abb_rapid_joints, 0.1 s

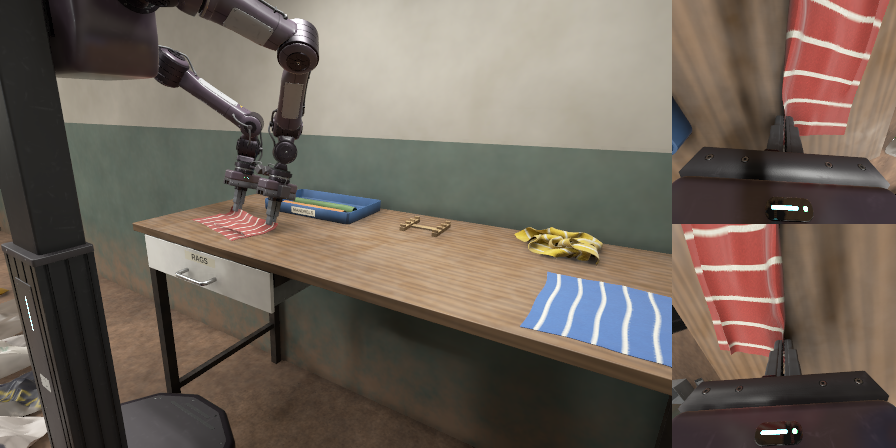R joints 69 26 -116 72 -57 6 62, 405 -165 876, -26 7 -96, 93 -25 -27, 2. L joints 66 -10 -125 33 -66 19 35, 460 39 877, -26 7 -96, -93 25 27, 2. Torso joints 945. Base. Camera -428 -956 1202, 80 53 -28, 56 -83 0
T_ROB_R: MoveAbsJ [68.5,26.4,-116.4,71.8,-57.4,6.0,62.1], vmax, fine, tool0;
T_ROB_R: g_MoveTo 2.2;
T_ROB_L: MoveAbsJ [66.1,-9.6,-124.8,33.3,-65.9,18.9,35.4], vmax, fine, tool0;
T_ROB_L: g_MoveTo 2.2;
Set_torso [945.5];
Set_base [0.0,0.0,0.0];

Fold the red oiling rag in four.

T_ROB_R: MoveAbsJ [68.4,26.3,-116.3,71.6,-57.7,6.1,62.4], vmax, fine, tool0;
T_ROB_R: g_MoveTo 17.2;
T_ROB_L: MoveAbsJ [66.0,-9.9,-125.1,32.5,-65.9,19.5,35.0], vmax, fine, tool0;
T_ROB_L: g_MoveTo 12.2;
